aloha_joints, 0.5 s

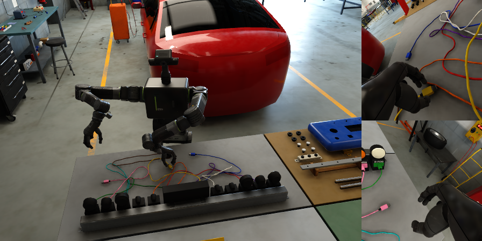R joints 130 74 -115 122 -113 85 -91, 443 -368 219, 10 9 -99, 76 -65 1, 44, tips 15 17 124, 23 76 125, 7 76 126, -10 41 66, -21 39 60. L joints 100 -1 -119 84 -68 99 27, 384 44 34, 10 8 -99, 58 -81 0, 27, tips 15 -26 124, 24 -68 126, 6 -68 125, -10 -40 66, -21 -39 60. Torso joints 302. Base. Camera 1654 264 1191, -83 -9 -55, -9 100 -3
[1.753, -0.015, -2.070, 1.474, -1.181, 1.733, 0.466, 0.28, 0.015, -0.026, 0.124, 0.024, -0.068, 0.126, 0.006, -0.068, 0.125, -0.010, -0.040, 0.066, -0.021, -0.039, 0.060, 2.264, 1.286, -2.012, 2.128, -1.974, 1.488, -1.580, 0.46, 0.015, 0.017, 0.124, 0.023, 0.076, 0.125, 0.007, 0.076, 0.126, -0.010, 0.041, 0.066, -0.021, 0.039, 0.060, 0.302, 0.000, 0.000, 0.000]

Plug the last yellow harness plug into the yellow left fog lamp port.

[1.716, -0.022, -2.085, 1.458, -1.212, 1.711, 0.467, 0.27, 0.015, -0.026, 0.124, 0.024, -0.066, 0.126, 0.006, -0.067, 0.125, -0.009, -0.040, 0.066, -0.020, -0.039, 0.060, 2.265, 1.286, -2.011, 2.127, -1.973, 1.489, -1.581, 0.46, 0.015, 0.017, 0.124, 0.024, 0.077, 0.126, 0.007, 0.076, 0.125, -0.010, 0.041, 0.066, -0.021, 0.040, 0.060, 0.302, 0.000, 0.000, 0.000]
